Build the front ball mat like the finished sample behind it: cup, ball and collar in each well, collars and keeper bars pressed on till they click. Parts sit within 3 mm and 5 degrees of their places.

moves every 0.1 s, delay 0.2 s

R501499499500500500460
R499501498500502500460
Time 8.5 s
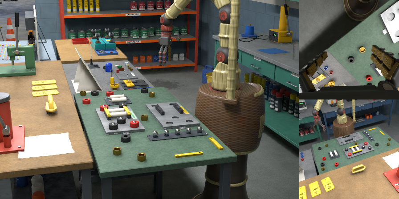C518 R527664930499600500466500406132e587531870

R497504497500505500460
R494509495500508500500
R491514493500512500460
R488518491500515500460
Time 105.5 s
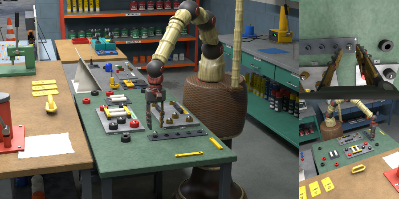C518 R509697745500600500403500475044e553568822

R501513502
R501507502
hold
hold
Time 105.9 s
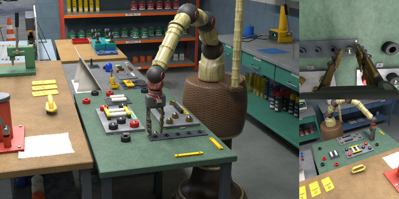C518 R509704745500600500403500475044e552572820

R500498501
R500498501500500500482
hold
hold
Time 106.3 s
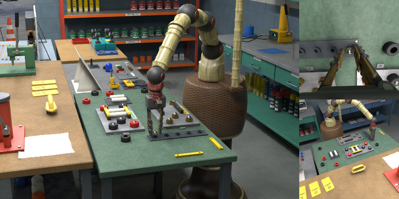C518 R510705745499600500403500475033e552572819

hold
hold
hold
R501492501
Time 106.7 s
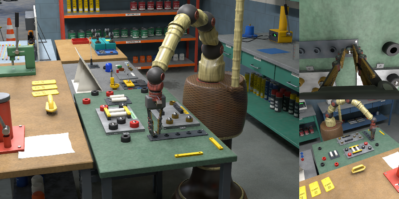C518 R509705745500600500403500475024e552572819

R501485503
R503479510
R505478520
R507482530
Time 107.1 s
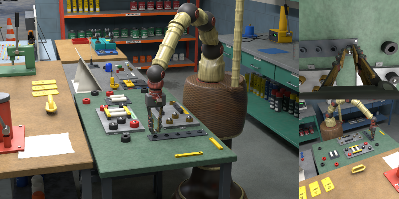C518 R509701746499600500403499475024e553570820

R509488538
R510493541
R510494542
R509494541
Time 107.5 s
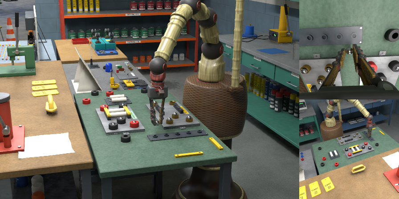C518 R512695759499600500403499475024e556561829

R510494541
R510494542
R510495543
R510497542
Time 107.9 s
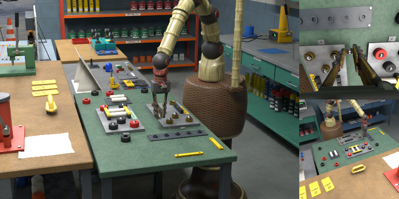C518 R516694774499600499403499475024e559553839

R510498542
R510498541
R509498541
R510499542
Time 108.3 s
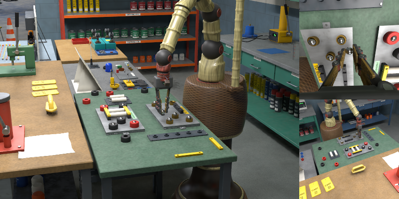C518 R520693794499600500403499475024e562546850

R510498542500500499500
R510499542
R509498541
R510499541
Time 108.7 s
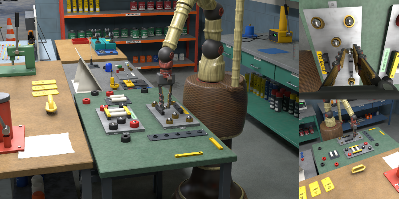C518 R524693811500600499403500475024e566542860

R510498542
R510498542
R510498542
R510499542
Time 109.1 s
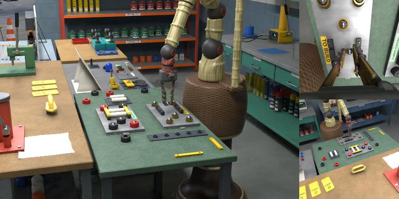C518 R528693828500600499403500475024e570538869

R509499541
R510499541
R510500541
R510502542
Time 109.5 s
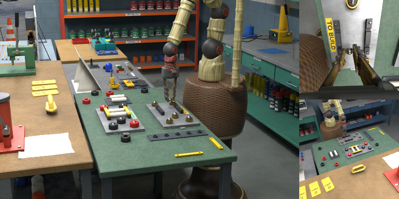C518 R531693844500600499403500475024e575535879

R509504539
R506509528
R503514516
R501514506
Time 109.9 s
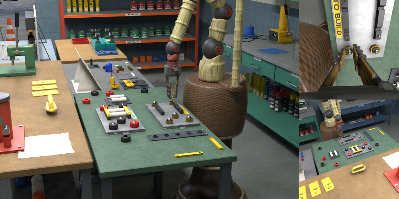C518 R535695862500600499403500475024e579534886

R500508502
R501503501
R501500501
hold
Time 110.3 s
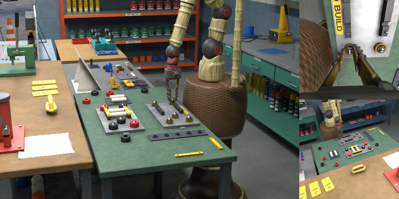C518 R535700865500600500403500475024e575536884

R500499501
hold
hold
R500500502
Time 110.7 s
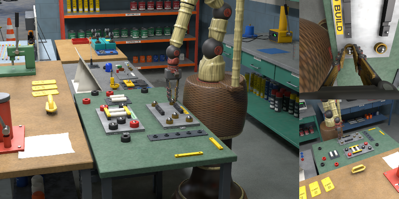C518 R536701865500600500403500475024e574537884

R500501502500500500511
hold
R501499501
hold
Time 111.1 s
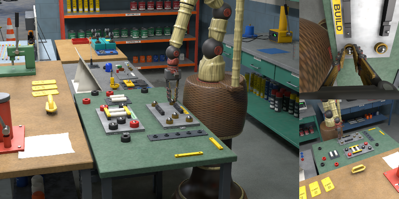C518 R535701865500600500403500475024e574537884

hold
hold
hold
hold
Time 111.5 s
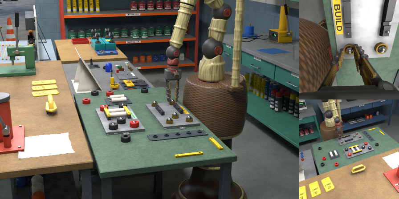C518 R535701865500600500403500475034e574537884

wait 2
R500491501
R500482503500500500533
R495476511
R491477521
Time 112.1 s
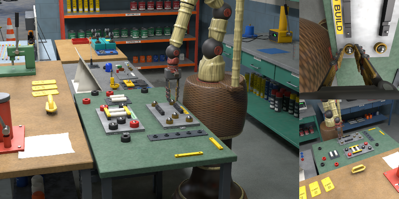C518 R535699865500600500403500475035e575536884

R482483532
R477491541500500500500
R474497546
R475499547
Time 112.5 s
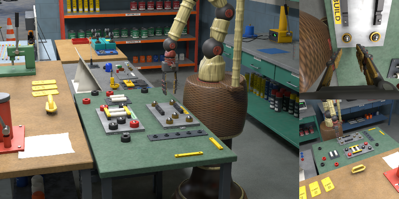C518 R530691875500600499403500475052e581533890

R475499547
R475499547
R475499547
R475499547
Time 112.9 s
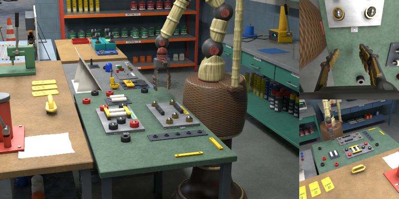C518 R520691892500600499403500475068e575533895

R474499546
R474499546
R475499546
R475500547
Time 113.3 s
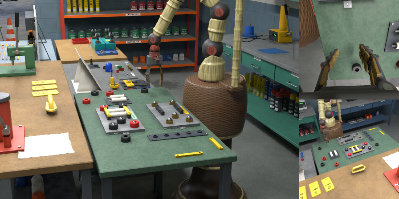C518 R507691913500600499403500475068e567535901

R475502546
R476504544
R482509534
R489514522
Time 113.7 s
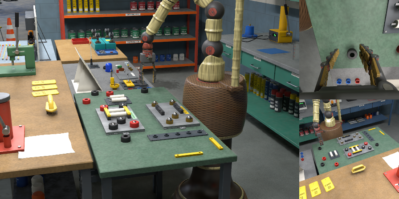C518 R498691930500600499403500475068e558539910

R495513510
R499509502
R501504499
hold
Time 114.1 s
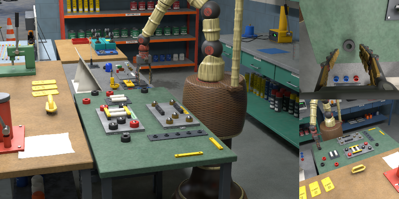C518 R492697941500600500403500475068e550544916

hold
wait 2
R501499498499500500500
hold
R502498499
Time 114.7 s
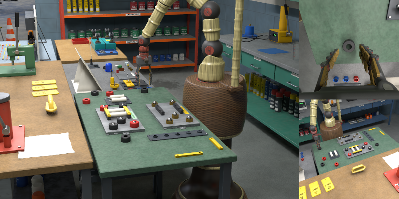C518 R492698941500600500403500475068e549544916

R502498499
hold
hold
R501504498
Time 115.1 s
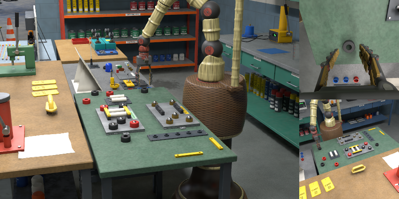C518 R492698941500600499403500475068e549544916

R502511497
R502517497
R502519498501500500486
R502515499
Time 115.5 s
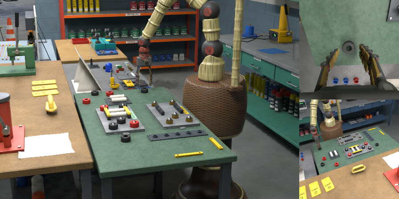C518 R492701940500600499403500475068e548546917

R501507499
R501502500
hold
hold
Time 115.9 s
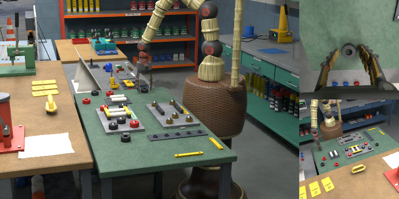C518 R492707940500600500403500475067e544549918

R501498499500500500484
hold
hold
hold
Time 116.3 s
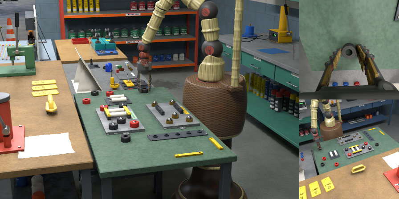C518 R492708940500600500403500475050e544550918

hold
hold
hold
hold
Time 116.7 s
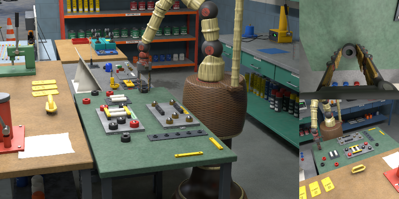C518 R492708940500600500403500475046e544549918

R501490500
R501480499
R504469495
R508464488
R516468475
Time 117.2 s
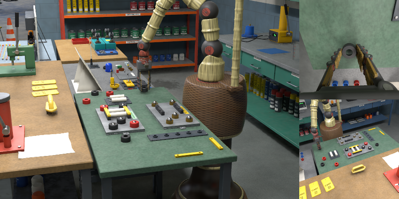C518 R492704940500600500403500475046e546547917

R523478462
R526488455
R527494453
R528497453
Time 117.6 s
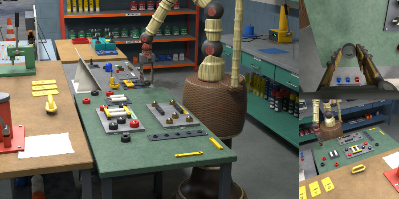C518 R497693932500600501403500475046e558539909

R529499452
R529500452
R529500453
R528499453
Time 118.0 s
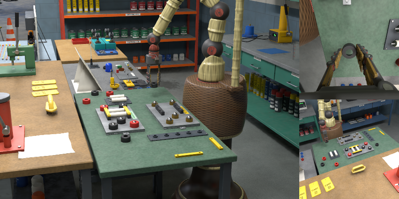C518 R509690910500600501403500475046e568535900

R528499453
R528499453
R528500453
R528502453
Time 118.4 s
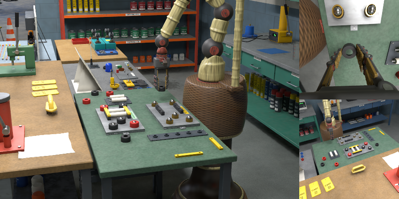C518 R519690892500600501403500475046e577533894

R526504456
R520510467498500500500
R513516480
R506515491
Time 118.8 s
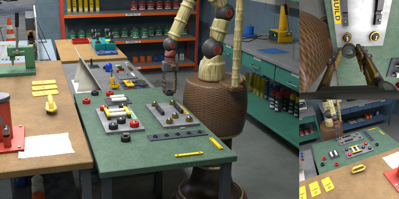C518 R532691870499600501403500475046e582532889

R502510498
R501505501
R501502501
hold
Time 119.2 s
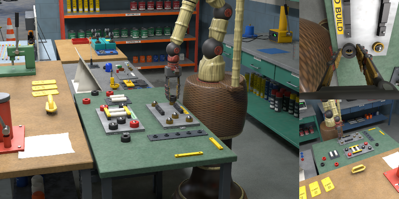C518 R535697864500600500403500475046e578535886

hold
R500499501
hold
hold
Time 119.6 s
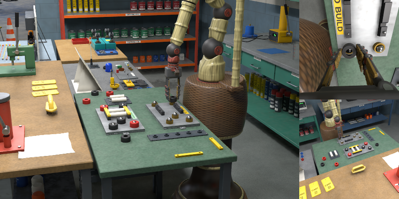C518 R536698864500600500403500475046e577535885

hold
R501499502
R501499503
hold
hold
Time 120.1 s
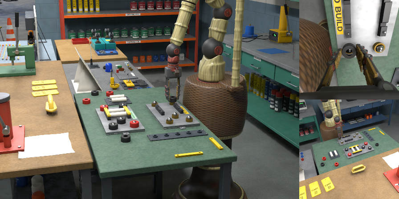C518 R536698865500600500403500475046e577535885

hold
R500500501
R501501501
R501503501
R501504501
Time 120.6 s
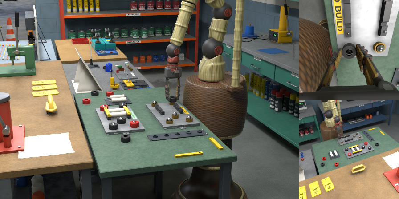C518 R535699865500600500403500475046e577535885

R501504502
R501503502
R500503501
R500504501
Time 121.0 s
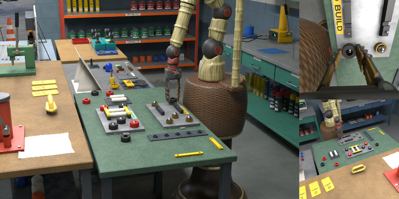C518 R536701865500600500403500475046e575536884

R501504501
R501504501
R501503501
R501504501
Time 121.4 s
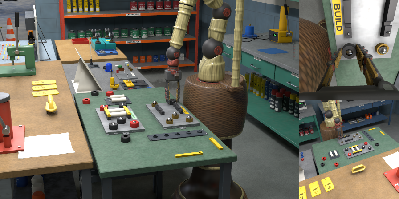C518 R536703865500600500403500475046e572537883

R502505501
R502507501
R502508501
hold
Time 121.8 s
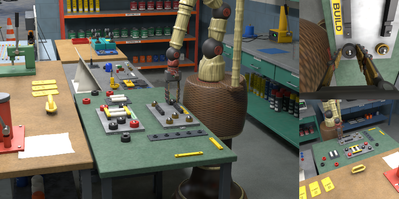C518 R535703865500600500403499475046e571538883

R502508501500500499490
hold
hold
hold
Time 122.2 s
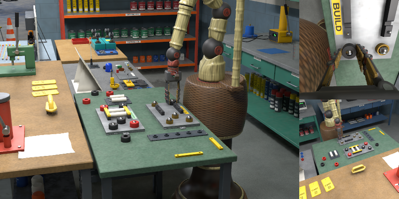C518 R535704865499600500403499475046e571538883

hold
hold
R502503501
R501500501500500500512
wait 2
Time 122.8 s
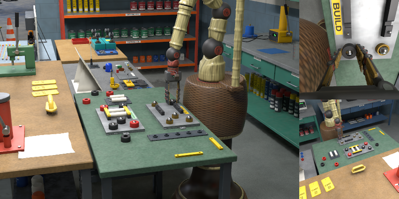C518 R535704865500600500403500475046e571538883

hold
R501499501
hold
R501498502
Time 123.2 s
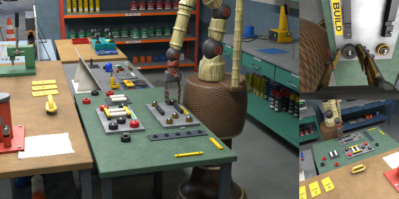C518 R535704865500600500403500475054e571538883

hold
hold
hold
R501490501
R499481502500500500510
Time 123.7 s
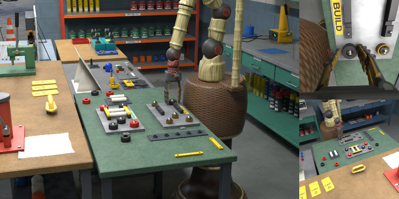C518 R536704865500600500403500475058e571538883

R492473506
R484471511
R470477518
R458487524
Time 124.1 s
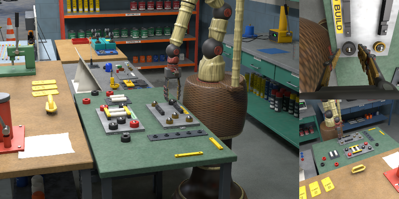C518 R534698866499600500403499475058e577535886

R452495527
R452497528
R453498528
R454499528
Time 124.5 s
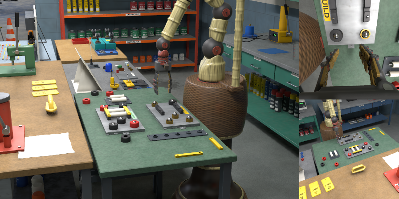C518 R521691873500600499403500475068e573534889

R454499528
R453499528
R452499528
R452500528
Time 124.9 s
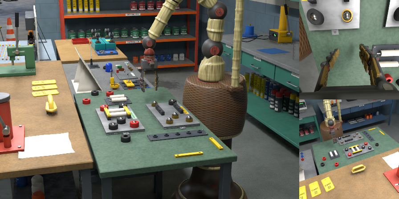C518 R498691886500600499403500475068e560537892

R453499528
R453499528
R453499527
R454499527
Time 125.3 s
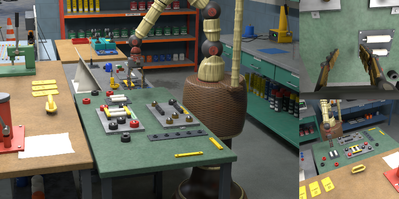C518 R480691896500600500403500475068e547542897

R453499527
R454500527
R454501526500500501500
R456503525
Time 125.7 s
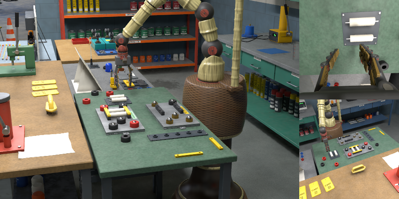C518 R457691909500600500403500475068e534549902

R466508519
R478512512
R491512505
R498508501
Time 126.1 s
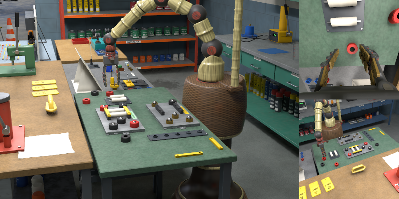C518 R439693919501600499403500475068e521559907

R502503499
hold
hold
hold
